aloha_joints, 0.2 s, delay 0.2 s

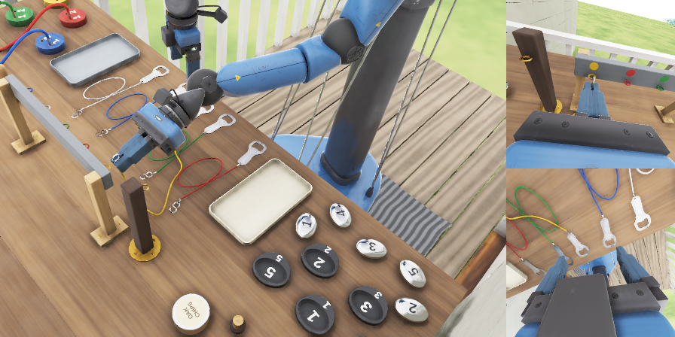R joints -25 25 85 0 -110 25, 531 -5 122, 0 0 -100, 0 -100 0, 94. L joints -4 21 68 -49 -27 -127, 762 248 150, 91 28 -31, 30 -95 0, 3. Torso joints 784. Camera 839 829 833, -34 -53 -78, -89 46 8
[-0.064, 0.364, 1.191, -0.861, -0.468, -2.220, 0.03, -0.437, 0.434, 1.477, 0.000, -1.911, 0.437, 1.00, 0.784]

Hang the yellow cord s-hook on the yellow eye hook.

[-0.054, 0.406, 1.107, -0.915, -0.434, -2.161, 0.00, -0.437, 0.434, 1.478, 0.000, -1.912, 0.437, 1.00, 0.784]
